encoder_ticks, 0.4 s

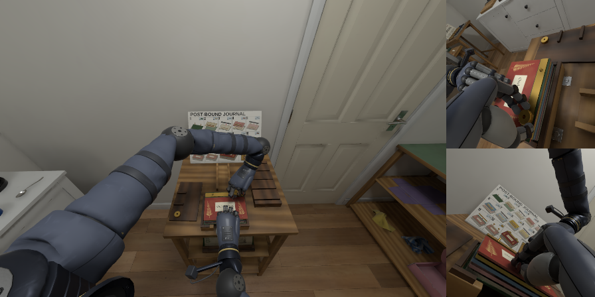R joints -12 0 -54 110 -69 -36 57, 398 120 77, 68 25 -69, 65 24 73, 0, tips 12 49 121, 21 51 126, 4 53 127, -13 51 122, -28 53 109. L joints 87 8 -111 61 114 -104 -156, 507 94 88, 0 0 -100, 90 -44 0, 22, tips 17 -27 124, 27 -63 125, 6 -65 125, -10 -43 56, -22 -41 51. Torso joints 758. Base. Camera 131 26 631, 74 25 -63, 32 -95 0
1912,2045,1436,3304,1268,1638,2694,0,12,49,121,21,51,126,4,53,127,-13,51,122,-28,53,109,3042,2138,782,2737,3348,866,278,22,17,-27,124,27,-63,125,6,-65,125,-10,-43,56,-22,-41,51,758,0,0,2048

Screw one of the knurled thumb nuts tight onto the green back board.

1913,2045,1437,3301,1270,1637,2693,0,16,48,122,21,46,124,4,48,124,-13,51,122,-28,53,109,3020,2283,844,2789,3508,1060,731,30,15,-25,124,25,-69,125,6,-69,125,-10,-39,62,-22,-40,55,758,0,0,2048
